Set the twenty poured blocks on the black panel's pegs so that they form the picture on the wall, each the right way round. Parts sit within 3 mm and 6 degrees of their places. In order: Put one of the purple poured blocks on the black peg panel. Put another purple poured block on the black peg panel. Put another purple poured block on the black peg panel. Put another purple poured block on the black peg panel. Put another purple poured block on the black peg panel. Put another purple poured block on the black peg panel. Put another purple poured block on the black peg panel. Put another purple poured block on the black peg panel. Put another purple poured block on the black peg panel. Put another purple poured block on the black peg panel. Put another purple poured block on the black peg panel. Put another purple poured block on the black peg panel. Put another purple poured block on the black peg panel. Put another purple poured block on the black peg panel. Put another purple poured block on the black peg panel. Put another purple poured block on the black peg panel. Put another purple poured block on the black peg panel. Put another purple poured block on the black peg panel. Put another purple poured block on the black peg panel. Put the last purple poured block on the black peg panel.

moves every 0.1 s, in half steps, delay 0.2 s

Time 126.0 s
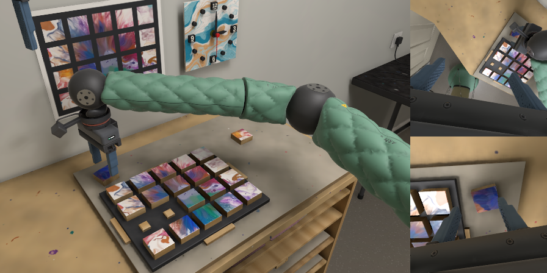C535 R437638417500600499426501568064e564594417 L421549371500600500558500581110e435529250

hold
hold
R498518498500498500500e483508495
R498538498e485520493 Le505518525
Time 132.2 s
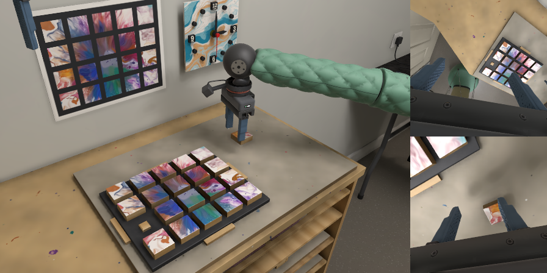C535 R524636456500600499457501590064e644595420 L421548371500600500558500581110e435530249

R513510519502486498500
hold
hold
R501496496500500500500
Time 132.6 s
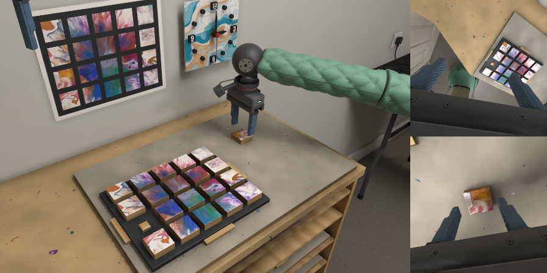C535 R529640465500600500442500581064e648596419 L421548371500600500558500581110e435530249

R501498496
R500516498
R498532498
R500536498
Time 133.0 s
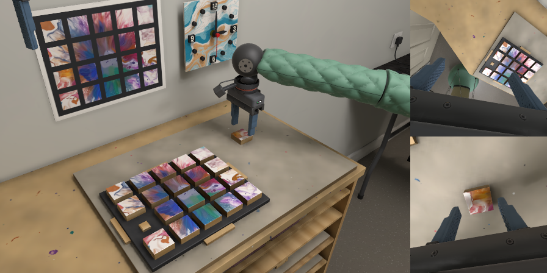C535 R529640465500600500442500581064e648596419 L421548371500600500558500581110e435530249

R501526496500500500476e485504505
R501512496
hold
hold
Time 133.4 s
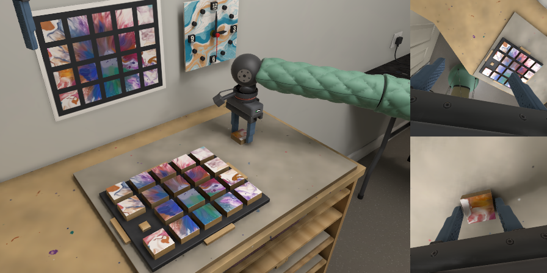C535 R529647465500600500442500581048e648598419 L421548371500600500558500581110e435530249

R500494498
R500474498
R499452494500502500504
R490438480500508500500
